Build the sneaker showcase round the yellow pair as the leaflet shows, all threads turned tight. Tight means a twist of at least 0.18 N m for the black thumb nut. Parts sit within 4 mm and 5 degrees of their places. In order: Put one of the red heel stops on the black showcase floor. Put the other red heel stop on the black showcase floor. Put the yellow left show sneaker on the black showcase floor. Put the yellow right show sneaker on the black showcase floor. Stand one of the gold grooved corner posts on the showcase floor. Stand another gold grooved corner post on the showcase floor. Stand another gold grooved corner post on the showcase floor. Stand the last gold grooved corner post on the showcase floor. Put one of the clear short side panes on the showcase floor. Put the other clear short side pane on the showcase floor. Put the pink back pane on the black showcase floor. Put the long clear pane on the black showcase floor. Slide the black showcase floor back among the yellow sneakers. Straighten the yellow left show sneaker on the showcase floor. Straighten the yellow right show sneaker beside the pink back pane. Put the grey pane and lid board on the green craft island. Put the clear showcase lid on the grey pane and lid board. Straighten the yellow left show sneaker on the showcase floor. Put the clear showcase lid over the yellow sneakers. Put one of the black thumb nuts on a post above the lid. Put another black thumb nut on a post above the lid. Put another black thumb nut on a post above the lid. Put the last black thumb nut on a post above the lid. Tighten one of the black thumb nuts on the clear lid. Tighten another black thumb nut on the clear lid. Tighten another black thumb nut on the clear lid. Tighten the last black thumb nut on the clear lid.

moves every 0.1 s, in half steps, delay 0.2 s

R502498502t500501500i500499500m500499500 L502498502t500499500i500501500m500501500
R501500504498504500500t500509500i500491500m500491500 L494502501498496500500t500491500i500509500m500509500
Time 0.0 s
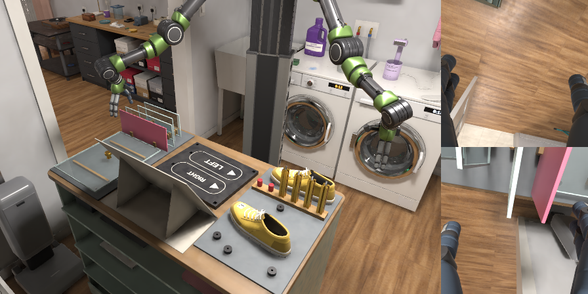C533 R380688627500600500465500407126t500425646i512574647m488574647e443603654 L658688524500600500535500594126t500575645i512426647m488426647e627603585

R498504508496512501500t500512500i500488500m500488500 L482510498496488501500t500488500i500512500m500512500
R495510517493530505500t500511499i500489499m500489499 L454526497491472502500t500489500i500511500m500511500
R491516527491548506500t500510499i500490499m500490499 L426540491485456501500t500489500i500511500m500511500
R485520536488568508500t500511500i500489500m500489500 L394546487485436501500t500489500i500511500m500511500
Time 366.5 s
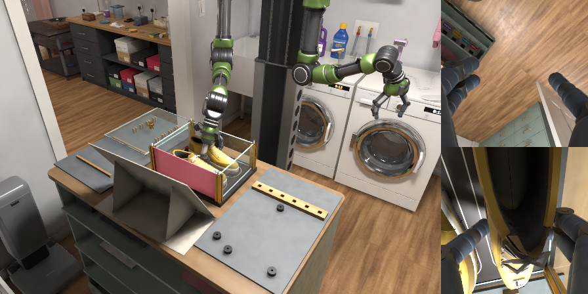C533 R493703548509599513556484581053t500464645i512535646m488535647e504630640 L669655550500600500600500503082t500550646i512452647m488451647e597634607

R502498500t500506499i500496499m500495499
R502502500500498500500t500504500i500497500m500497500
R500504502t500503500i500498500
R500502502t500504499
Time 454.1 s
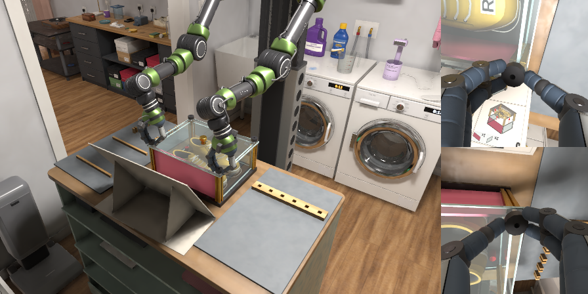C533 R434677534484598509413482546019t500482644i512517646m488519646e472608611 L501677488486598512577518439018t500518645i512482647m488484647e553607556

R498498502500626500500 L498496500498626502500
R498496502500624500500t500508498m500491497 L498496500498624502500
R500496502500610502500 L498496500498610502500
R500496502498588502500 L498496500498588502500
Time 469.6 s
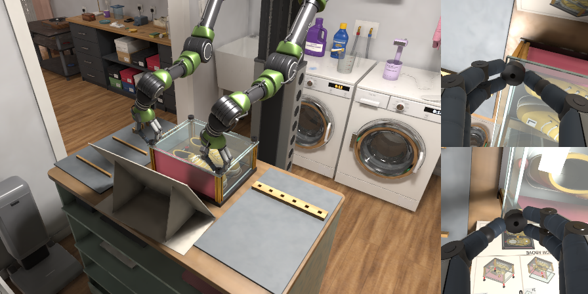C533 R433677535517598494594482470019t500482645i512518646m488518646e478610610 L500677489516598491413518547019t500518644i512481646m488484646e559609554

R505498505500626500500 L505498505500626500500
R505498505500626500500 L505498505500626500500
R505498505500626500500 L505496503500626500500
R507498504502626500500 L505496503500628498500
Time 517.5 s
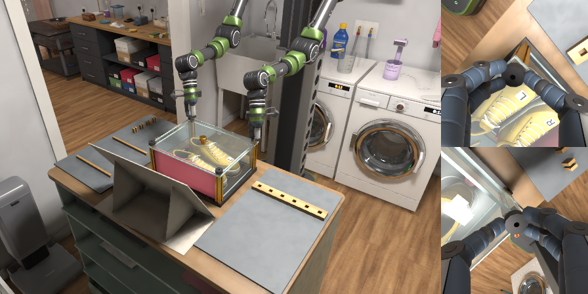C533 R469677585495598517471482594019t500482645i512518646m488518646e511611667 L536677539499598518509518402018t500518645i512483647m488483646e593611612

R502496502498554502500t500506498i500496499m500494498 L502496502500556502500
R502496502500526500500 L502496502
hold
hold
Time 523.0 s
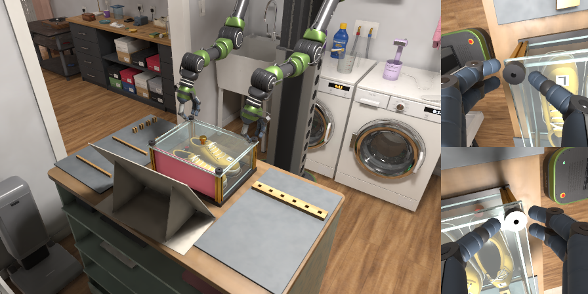C533 R468676585511599513563483576032t500475645i512524646m488524647e514613668 L535676539513599511424517437033t500525645i512476646m488476646e596613612

hold
R502502502t500504500i500495500m500495500 L502502502t500496500i500504500m500504500
R502506502 L502506502
Rt500504500m500495500 Lt500496500i500504500m500504500
R502502502500504500500t500504500i500495500m500495500 L502500502500504500500t500496500i500504500m500504500
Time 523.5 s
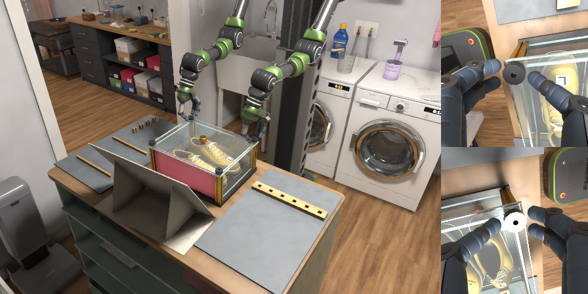C533 R468676585511599513563483576029t500477645i512522646m488522647e514613668 L535676539513599511424517437029t500523645i512477646m488478646e596613612

R502498502500522500500t500504500i500495500m500496500 L502498502500522500500t500496500i500504500m500504500
R499498504500546500500t500501500i500499500m500499500 L501498504500546500500t500501500i500501500m500501500
R499498504500578500500t500504498i500498499m500495498 L501498506500578500500t500497498i500502499m500501499
R499498506500604500500t500508497i500495498m500492497 L501498506500604500500t500492497i500505498m500504498
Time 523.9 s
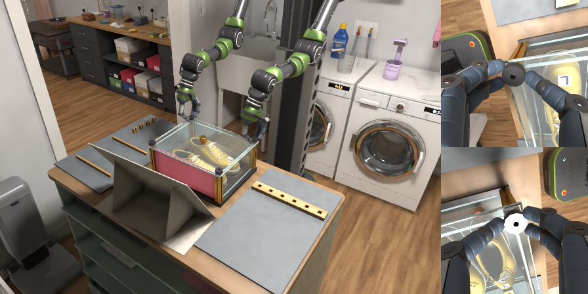C533 R468677585512598512568483571021t500480646i512518647m488519647e514613668 L535677539514598510420517443022t500520646i512481647m488482646e596613612

R499498506500620502500t500510497i500494498m500491497 L501498506500620500500t500493498
R501496506500626502500t500510497i500493498m500491497 L501498506500626502500
R503496507502626502500 L502498509500628502500
R503496507500626500500 L503496507502628502500t500494498i500505499m500504499
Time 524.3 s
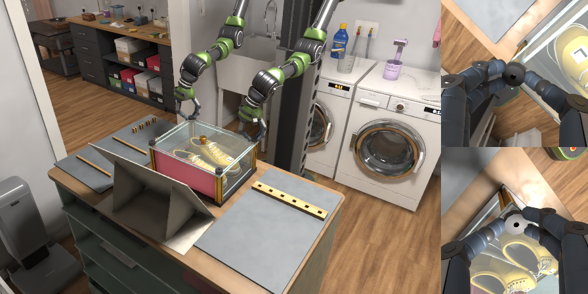C533 R468677586517598503597482517018t500482645i512517646m488518646e514612665 L535677540518598500402518501020t500519644i512482646m488483645e596611609

R503496507500626500500 L505496507502628500500t500493498
R503496507500628500500 L505496507502626500500t500495499i500504499
R505496507502628500500 L505498507500626500500t500494498i500505498
R507496507502628500500 L507498505500626500500t500492498i500506498m500505499
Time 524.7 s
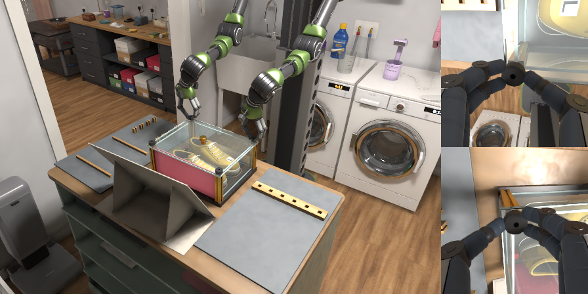C533 R468677586514598490581482444018t500482645i512516646m488517646e513607660 L535677540512598487432518571019t500518644i512482646m488483645e593606605

R507496505502626500500 L507496505500628500500t500494498i500505498m500504499
R507496505500626500500 L507496504502628500500t500495498i500504499
R507496504500626500500 L507496504502628498500t500494498i500505499
R507496504500626500500 L507496504500626498500t500493497i500506498m500505498
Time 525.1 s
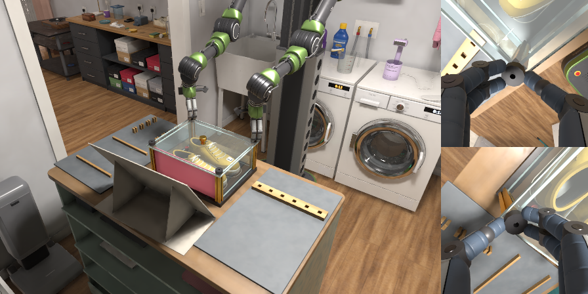C533 R468677586503599483518483403018t500482645i512516646m488517646e509600655 L536677541499598482501518598019t500518645i512482646m488483646e589600601

R507496504500626498500 L508496502500626500500t500492497i500507498m500506498
R508496502500626498500 L508496502500628500500t500491497m500507498
R506496501500628500500 L506496501500628500500i500507498
R506496499500628500500 L506496501500628498500
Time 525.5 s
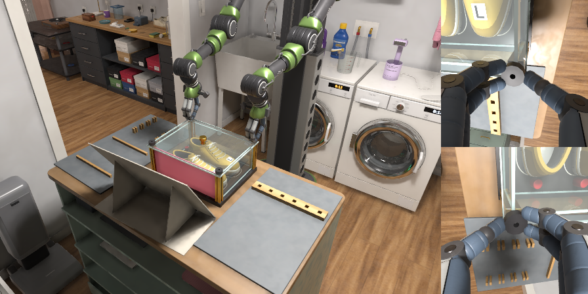C533 R469677586491598485453483413018t500482645i512516646m488517646e506596653 L536677540489598486563518575019t500518644i512482646m488483645e585596600

R506496499498628500500 L504496499500628498500
R504496499498626500500 L504496499500628498500
R504496499498626500500 L502496498500626500500
R502496498500626500500 L502496498498626500500
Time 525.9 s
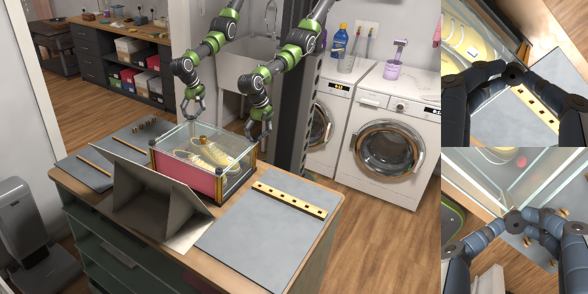C533 R469677586483598497403482481018t500482645i512516646m488517646e505600657 L537677540483598501598517499018t500518644i512482646m488483646e585599603

R502496498500628500500 L500496500498628502500
R502496498500628500500 L500496500498628502500
R500496500498626500500 L500498500500628502500
R500496500498626500500 L498496500500628500500
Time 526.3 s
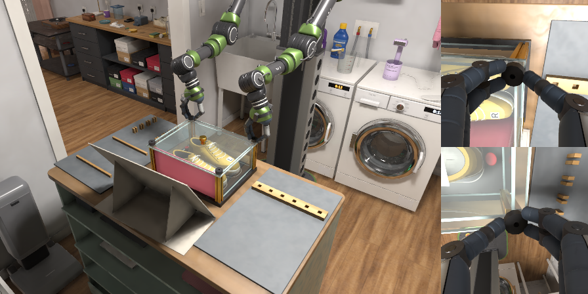C533 R469677585486598510418482555018t500482645i512516646m488517646e507606662 L536677539488598513569517430018t500518644i512482646m488483646e588606608

R500496500498626502500 L498496502500628502500
R500496502500624502500 L498496502500624502500
R500496502500608502500 L500496502499610504500
R500496502498588500500 L500496502497588504500
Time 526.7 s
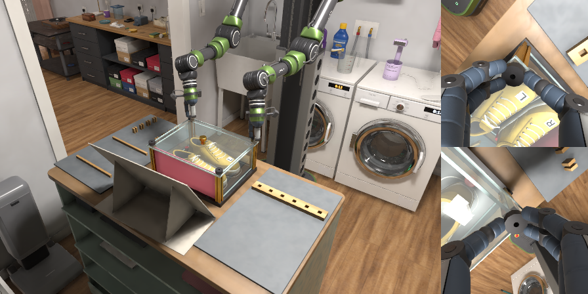C533 R468677585497598517480482596018t500482645i512517646m488517646e511611667 L536677539501598518499518402018t500518644i512483646m488483646e592611611

R500496500498556500500 L500496502497556504500
R502496500
hold
hold
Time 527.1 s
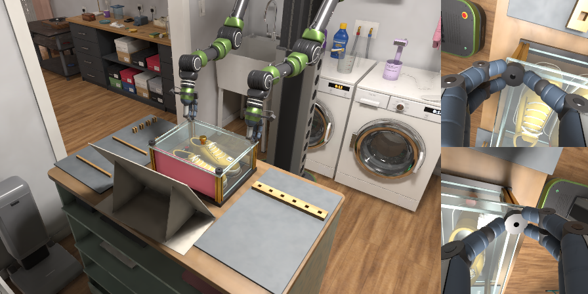C533 R468677585506599516528483594018t500482645i512517646m488517646e513613668 L535677539509599514453517414018t500518645i512483646m488483646e595613613

hold
R504492501502476500500t500504499i500497499m500495499 L504494501504476501500t500496499i500503499m500504499
R506488501504448501500t500499500i500499500m500499500 L506490501506448501500t500501500i500501500m500501500
R508488502506412501500t500499500i500501500m500502500 L506490501506410501500t500501500i500498500m500499500
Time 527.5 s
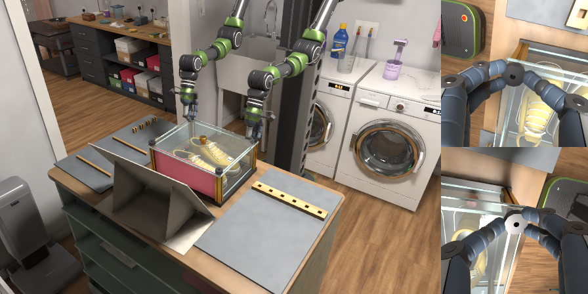C533 R468677585505599516529483594018t500482645i512517646m488517646e513613668 L535677539509599514452517414018t500518645i512483646m488483646e595613613

R510490502506384501500t500498500i500503500m500503500 L508492502506382501500t500502500i500497500m500497500
R509496504506366501500t500497500i500504500m500504500 L508496502504366501500t500503500i500495500m500496500
R507498505504360501500t500495500i500506500m500505500 L507498504504360501500t500503500i500496500m500496500
R505498505502360500500 L505496503502360500500i500496500m500497500
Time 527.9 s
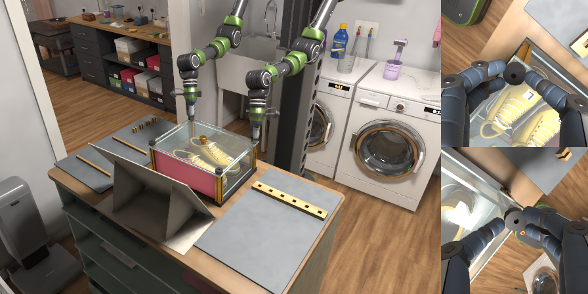C533 R469676585494598520475479595023t500480645i512519647m488520647e512611666 L536676539499598521505521402023t500521645i512481646m488481646e593611611

R505498507500360500500m500503500 L507498505502360500500t500502500m500497500
R505498507500360500500i500502500 L505496505500360500500t500502500
R505498507500360498500t500499500 L505498507500358498500
R505498507500360498500 L504496509500360498500m500499500
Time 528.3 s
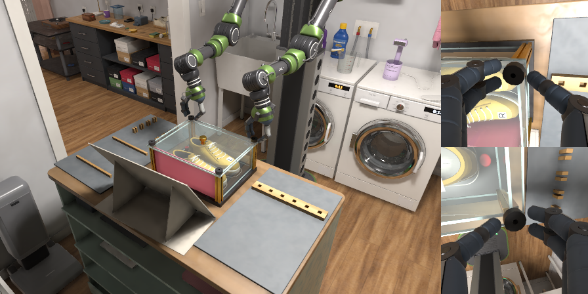C533 R469676585479597509412477542031t500475645i512524647m488524647e509607663 L537676539482597514577523440030t500524645i512477646m488477646e590607608

R502498509500360498500 L504498509500360498500
R500498508502360498500 L502498509500360498500i500499500
R498496508503360496500 L500498508503360496500
R498496508505360497500 L498498508505360497500
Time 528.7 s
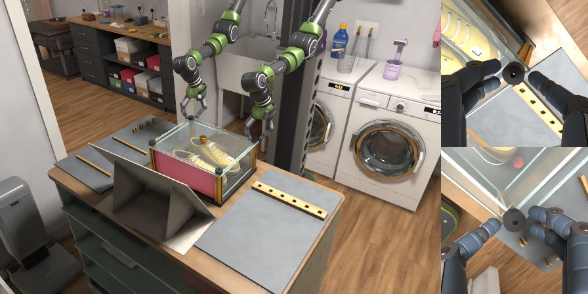C533 R469676586480597490411477460033t500475645i512524647m488524647e508604660 L537676540478597495595522520032t500525645i512476646m488476646e588604605

R499496506505362497500 L499496506505362497500
R499498506507378497500 L501498504507378497500
R499498504506402499500 L501496504507402497500
R501498504506438501500 L501496504504438499500
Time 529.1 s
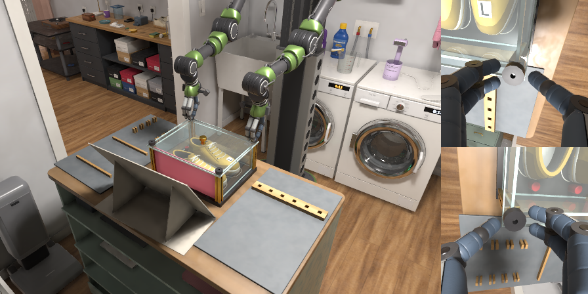C533 R469676586494598481471480406033t500475645i512525647m488524647e507600656 L536676541490598483548520586033t500525645i512475646m488476646e587600602

hold
hold
hold
hold
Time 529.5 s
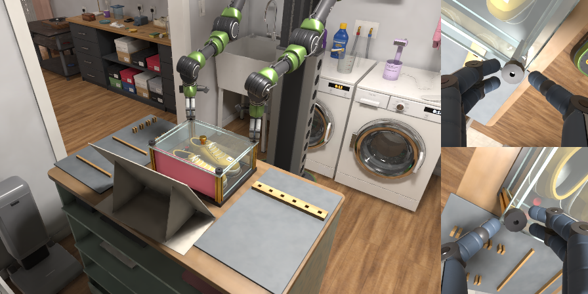C533 R468676587501599483505483402033t500475645i512525647m488524647e508599654 L536676541497599483515517597033t500525645i512475646m488476646e588599600

R502500502t500504500i500495500m500494500 L504502503t500496500i500504500m500504500
R502504502 L504504503
Rt500504500i500495500m500494500 L504504503t500496500i500504500m500504500
R503500505498504500500t500504500i500495500m500495500 L502500502500504500500t500496500i500504500m500504500
R503498505498520500500t500504500i500495500m500499500 L504498503500522500500t500496500i500504500m500504500
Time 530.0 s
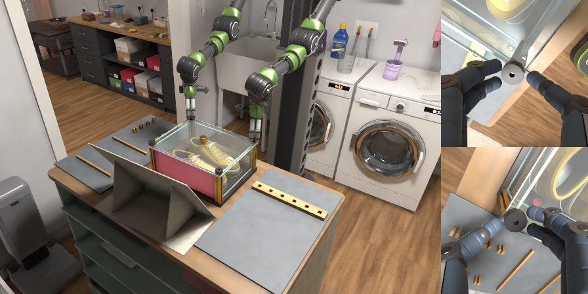C533 R468677587501599483506483402027t500477645i512521647m488521647e508598654 L536676541497599483515517597027t500522645i512478646m488479646e588599600

R505498505500544500500t500502500i500499500m500499499 L503496505500546500500t500496500i500499500m500504500
R505498503500578500500t500502499i500498499m500495498 L505496503500578500500t500498499i500502499m500501499
R507498504500604500500t500505498i500496498m500492497 L506498501500602500500t500494498i500506498m500503499
R506496501500618500500t500506498i500496498 L506498501500618500500t500493497i500509498m500505498
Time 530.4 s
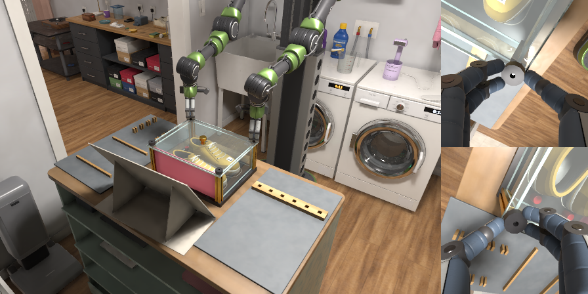C533 R469677586499598483495483402021t500480645i512518647m488519647e508598654 L536677541495599484526517595021t500519645i512479647m488482646e587597599

R508496502500624498500t500507498i500496499m500493498 L506496501500624500500t500495498i500506498m500503499
R506496501500624498500 L506496501500624500500t500493498i500507498m500504499
R506496501498626500500 L506496501498624498500t500492498i500507498m500505499
R506496501498626500500i500496499 L504496501498626498500t500491497i500508498m500506498
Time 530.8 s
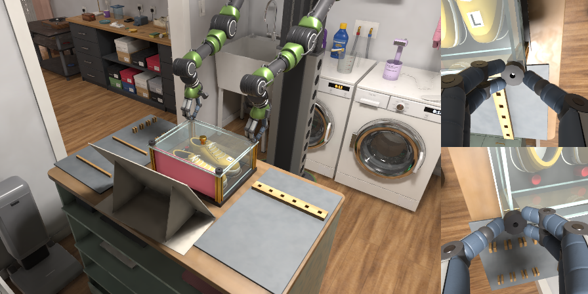C533 R469677586488598487434483427019t500481645i512516646m488517646e505596654 L537677540485598490580518558019t500518645i512481646m488483646e585596600

R506496499498626500500t500507498m500492498 L504498501498626500500
R504496499500624498500 L502498500500626500500
R502496498500624500500i500495498 L502498500500626500500
R502496498500624500500t500507497i500494498m500491497 L500498500500626500500
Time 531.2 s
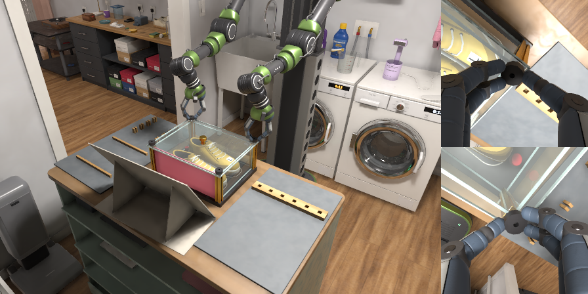C533 R469677586482598499402482494019t500482645i512517646m488518647e506602659 L537677539483598503598517486018t500517645i512481646m488483646e586601604

R502496498498626500500t500508497m500490497 L500498500498626500500
R500496500498626500500i500493498 L500498502498626502500
R500496500498626502500 L500496502498626502500
R498496500500624502500 L498496502500626502500
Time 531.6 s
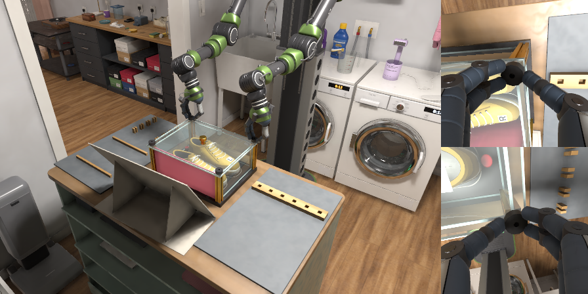C533 R469677585487598512425482563018t500482645i512517646m488518647e508608664 L536677539490598515560518422018t500517645i512481646m488483646e589607609

R500496500500622502500 L498498502500622502500
R500496500500608502500 L500498502500608502500
R500496502498588502500 L500498502499588504500
R500496500500554502500 L502498502499554504500
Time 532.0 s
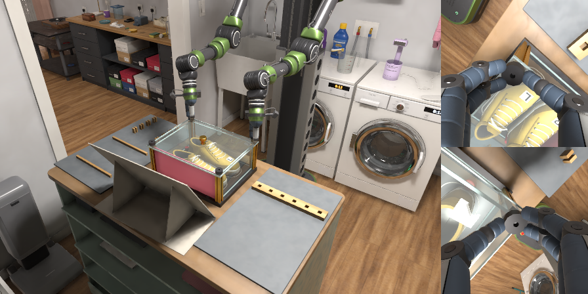C533 R468677585499598518490482598018t500482645i512516646m488517647e512612667 L536677539503598518489518402018t500517645i512482646m488484646e593612612

L502498502499526504500
R502496500
hold
hold
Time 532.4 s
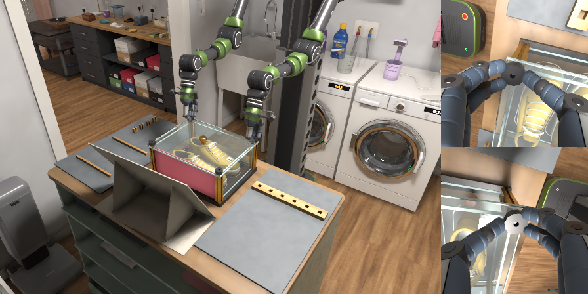C533 R468677585506599516529483594018t500482645i512516646m488517647e513613668 L535677539509599515452517414018t500517645i512482646m488484646e595613613

R502494500t500506498i500495498m500493498 L504496501t500494498i500505498m500504499
R504492501500496502500t500502499i500498499m500497499 L504494501500496502500t500498499i500502499m500501499
R504492501496476501500t500499500i500501500m500501500 L506492501498476502500t500501500i500499500m500499500
R505492503494448501500t500498500i500502500m500502500 L506492501493448503500t500502500i500498500m500498500
R507494505490412500500t500496500i500503500m500503500 L507496504489412504500t500503500i500496500m500497500
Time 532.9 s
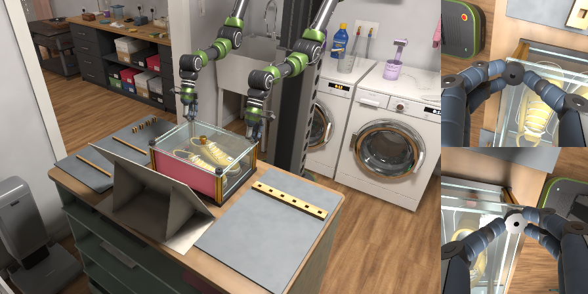C533 R468677585505599516528483594019t500482645i512517647m488518647e513613668 L535677539509599514452517414019t500518645i512482646m488483646e595613613

R507496507486384499500t500495500i500503500m500504500 L507500505485384503500t500504500i500495500m500496500
R505500505484366497500t500495501i500505500m500505500 L505500505484366501500t500505500m500495500
R501500504487360493500 L502498502486360497500t500504500
R502500502491358494500 L500500502491360496500
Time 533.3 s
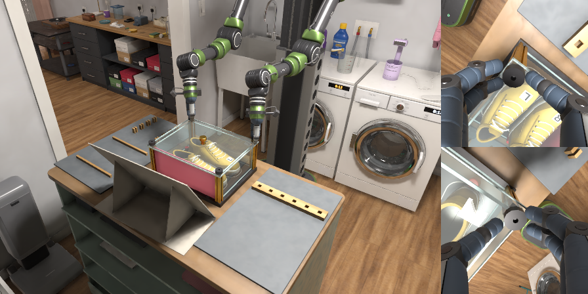C533 R469676585498599510474489596027t500477645i512521647m488522647e512614670 L537676539500599511505511401027t500522645i512478646m488479646e595614615

R502500502497362495500 L502500500495362497500m500499501
R504502503498378498500 L504500503498378498500m500499501
R505500503500402498500 L507500504498402498500i500499500
R507498505500438498500 L507498504500438498500
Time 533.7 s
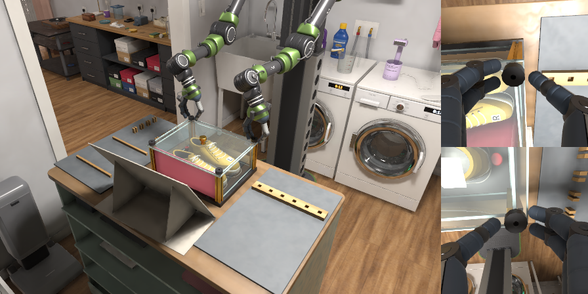C533 R469677585495600502410494544033t500475646i512525647m488525647e505606664 L536677540496600503578506438032t500525645i512476646m488476646e587607611

hold
hold
hold
hold
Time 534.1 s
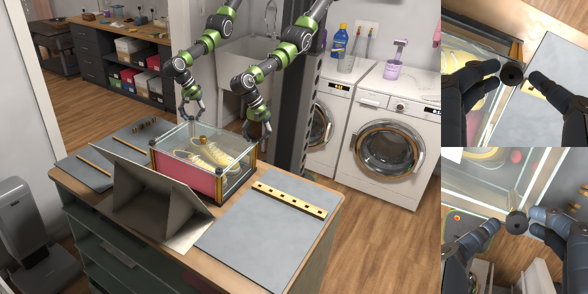C533 R469677585495600501401495509033t500475646i512525647m488525647e501597657 L537677539496600502595505470033t500525645i512475646m488476647e581597604

R504500503t500504500i500495500m500494500 L503500505t500497501i500503501m500505500
Rt500505500i500494500 L503500507t500490501i500511501m500510500
Rt500505500i500494500m500494500 L503500507t500495499i500504499m500505499
Rt500505500i500494500m500497499 Lt500497500i500503500m500503500
